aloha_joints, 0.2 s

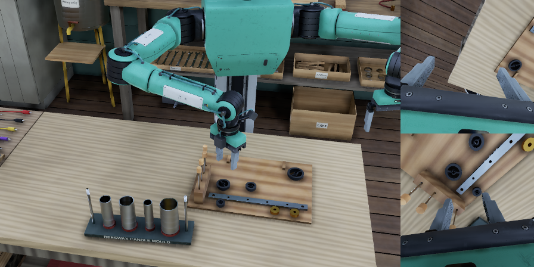R joints 95 32 -99 94 94 -84 -68, 615 -135 939, 0 -1 -100, 78 63 -1, 51. L joints 101 54 -91 91 97 -97 37, 622 356 1048, 0 0 -100, 0 -100 0, 110. Torso joints 599. Camera 1808 -307 1923, -81 6 -59, 8 100 -1
[1.764, 0.943, -1.597, 1.587, 1.687, -1.700, 0.650, 1.00, 1.660, 0.558, -1.725, 1.635, 1.636, -1.471, -1.187, 0.47, 0.599]

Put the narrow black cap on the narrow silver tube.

[1.759, 0.945, -1.598, 1.590, 1.685, -1.694, 0.651, 1.00, 1.624, 0.468, -1.744, 1.633, 1.610, -1.423, -1.088, 0.47, 0.603]
